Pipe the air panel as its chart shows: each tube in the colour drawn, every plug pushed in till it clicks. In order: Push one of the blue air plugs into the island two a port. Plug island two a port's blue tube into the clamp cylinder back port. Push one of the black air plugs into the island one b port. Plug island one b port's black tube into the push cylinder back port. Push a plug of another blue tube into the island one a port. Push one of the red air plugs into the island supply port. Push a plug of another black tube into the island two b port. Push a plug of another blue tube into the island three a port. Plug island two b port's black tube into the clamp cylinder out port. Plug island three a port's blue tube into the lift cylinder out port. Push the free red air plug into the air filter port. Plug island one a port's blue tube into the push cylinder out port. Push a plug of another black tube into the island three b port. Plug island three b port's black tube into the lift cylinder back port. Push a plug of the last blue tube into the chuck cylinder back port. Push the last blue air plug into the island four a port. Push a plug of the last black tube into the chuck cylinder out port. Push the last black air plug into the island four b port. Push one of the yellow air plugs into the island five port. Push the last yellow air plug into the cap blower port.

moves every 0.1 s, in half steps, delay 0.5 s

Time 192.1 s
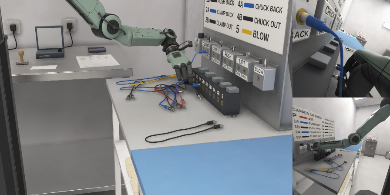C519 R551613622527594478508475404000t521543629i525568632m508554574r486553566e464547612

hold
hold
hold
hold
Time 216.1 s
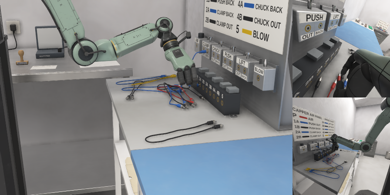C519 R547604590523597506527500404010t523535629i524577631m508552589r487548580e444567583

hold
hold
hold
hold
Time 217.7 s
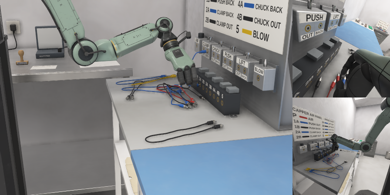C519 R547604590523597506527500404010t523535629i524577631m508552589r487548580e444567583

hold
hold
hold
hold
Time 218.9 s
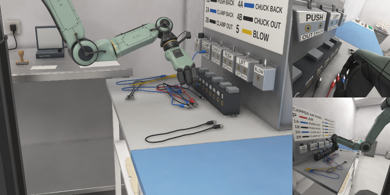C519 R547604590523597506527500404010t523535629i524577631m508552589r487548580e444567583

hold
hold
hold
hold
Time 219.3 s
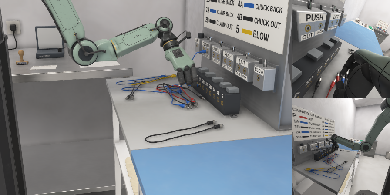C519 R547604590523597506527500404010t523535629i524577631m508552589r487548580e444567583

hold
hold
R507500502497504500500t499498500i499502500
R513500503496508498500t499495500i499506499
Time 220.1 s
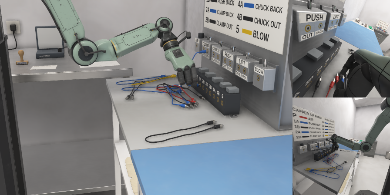C519 R547604590523597506527500404010t523535629i524577631m508552589r487548580e444567583

R519500505496514498500t496490514i498509514
R518500503496512498500t499493513i499505512
R517502505496510498500i500503507
R515504503496508498500t501499503i500502503
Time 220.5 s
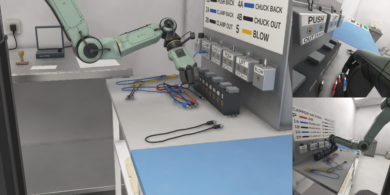C519 R551605590525597501519496402023t522527630i522586630m508552589r487548580e449564585

R513506503i500502501
R510508502500502500500
R510508502t500498500
R510508502
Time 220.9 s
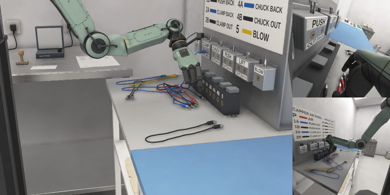C519 R555605591526596496509493401042t519514644i520598645m508552589r487548580e455561589

R508508501
R506508501
R503504500
hold
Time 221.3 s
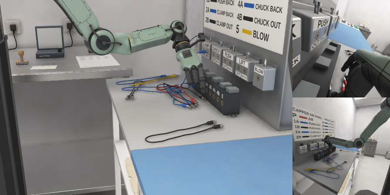C519 R558606592526596493505491400044t520513647i520600648m508552589r487548580e459558591

hold
hold
hold
hold
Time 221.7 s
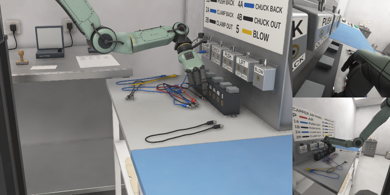C519 R560608592526596493504491400046t520511647i520601648m508552589r487548580e461557592

R500502500
R502508499
R502510499
R502510499
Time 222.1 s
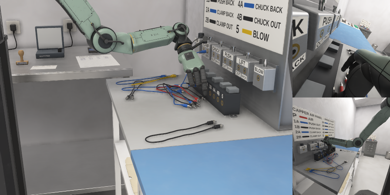C519 R560608592526596493504491400046t520511647i520601648m508552589r487548580e461557592

R502510499
R502512499
R502512499
R502510499
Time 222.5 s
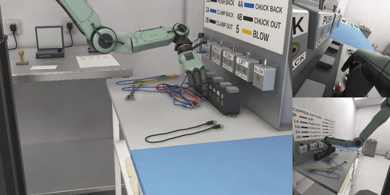C519 R560609592526596493505491400046t520511647i520601648m508552589r487548580e461557592

R500510500
R500510500
R500510500
R500510500
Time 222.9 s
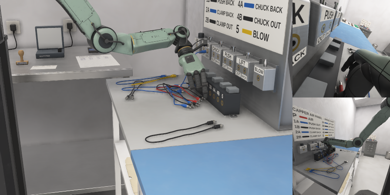C519 R560612592526596493504491400046t520511647i520601648m508552589r487548580e461557592

R500510500
R500508500t497501500
hold
Rt496501500
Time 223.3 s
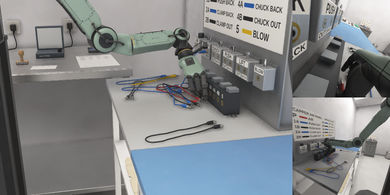C519 R561614592526596493505491400046t520511647i520601648m508552589r487548580e461557592

hold
hold
hold
R493506498
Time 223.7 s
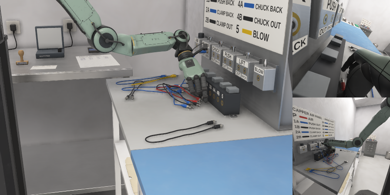C519 R561616592527596493505492400046t520511647i520601648m508552589r487548580e462556592

R485508497t497501500
R478508495497498503500
R474510493t496501500
R473510489
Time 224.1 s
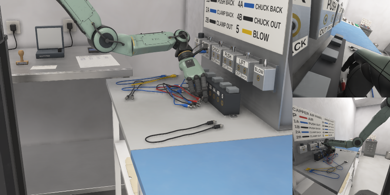C519 R561616592527596493504492400046t519511647i520601648m508552589r487548580e462556592

R472510484t495501500
R471510483
R471510483
R473510483t495501500
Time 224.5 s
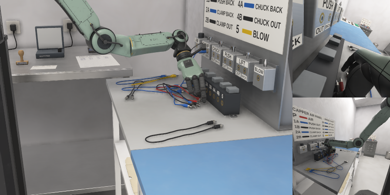C519 R559616591527596494505492400045t519512647i520601648m508552589r487548580e459558591

R477510485
R484510490
hold
hold
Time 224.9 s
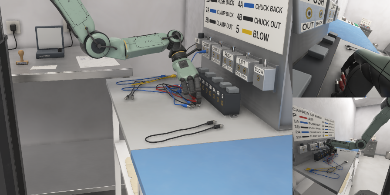C519 R553616589527596494505492400046t519512647i520601648m508552589r487548580e454561588

hold
hold
R497510497
hold
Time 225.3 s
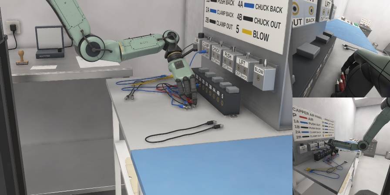C519 R549616586527596494505492400046t519511648i520601648m508552589r487548580e450564586

Rt496502500
hold
hold
R500506497t496503500
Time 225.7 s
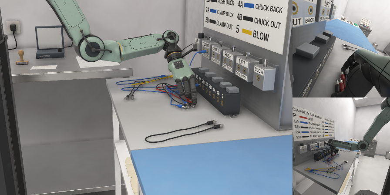C519 R549616586527596494505492400046t519511648i520601648m508552589r487548580e450564586

R504502499
R507496499
R506488501
R506480501t502502500
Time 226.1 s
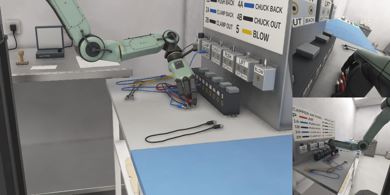C519 R549616586527596494505492400046t518511648i520601648m508552589r487548580e450564586

R503480500500502500500t504500501i500498497
R500484503503506500500t504498500i500495491
R494490505504508502500t503498500i501492486
R492494506506508501500i502491486
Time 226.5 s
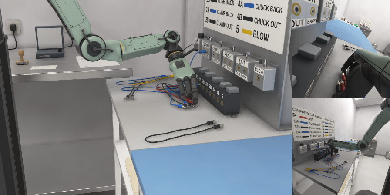C519 R550615586526596493505492400045t515512648i520601648m508552589r487548580e451563587

R492496506506508501500t501499500i502491491
R491496505506508501500i502491496
R489496506506508501500i501491499
R489496506506508501500i501495500
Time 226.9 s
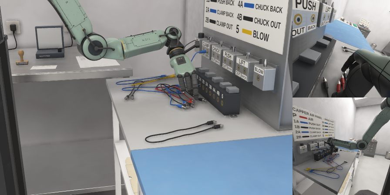C519 R551611587526596493503492400043t518512648i520597645m508552589r487548580e452562587

R492496506506510501500i501495500
R492496506506510501500t500508497i500497499r500500499
R491496505506508501500t501520493i501490496m500500497r500500497
R491496505506508501500t500505490i500499500m500501500r500501500
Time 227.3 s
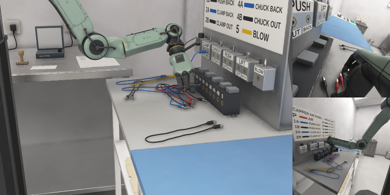C519 R549610588525597496497496400039t519511648i522585631m508552589r487548580e453562587

R493498503503506500500t501502486r500500501
R497498503t502499487m500500502
Rt502506491
R500500500501500502500t501509496
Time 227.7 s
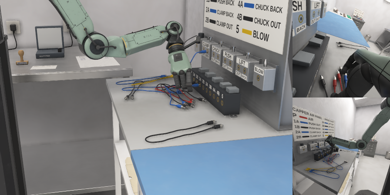C519 R547609590524597498490500401034t520512647i523579630m508552589r487548580e453562588

Rt501509499
Rt500505500
Rt500504500
Rt500503500
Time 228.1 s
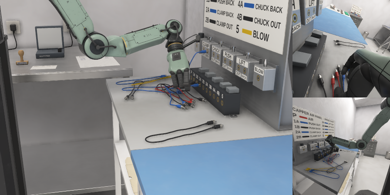C519 R545609591524597499486503401023t521522633i524577630m508553589r487549580e453562588

R505504503499502498500t500503500i500498500
R516512507500506497500t500503500i500499500
R526520513502510496500t500505497i501493497m500500498r500500498
R531526513502512496500t500499500i500499500m500501500r500500501
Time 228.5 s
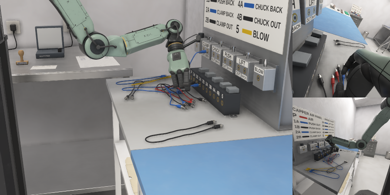C519 R545609591524597500486503401014t522532629i524577630m508552590r487548580e454562588

R533528515501512494500t500500499i500499500r500500501
R528528513499510496500t501506498i501494498m500500499r500500498
R522526511500506497500t500500501i500501501m500500501r500500499
R515524509t500500501r500500501
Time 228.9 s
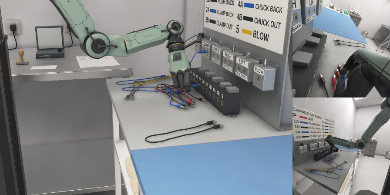C519 R547610591525597499484503401010t522536629i524576630m508552589r487548580e455561589

R508522504r500500502
R503518500r500500501
R501512502
hold
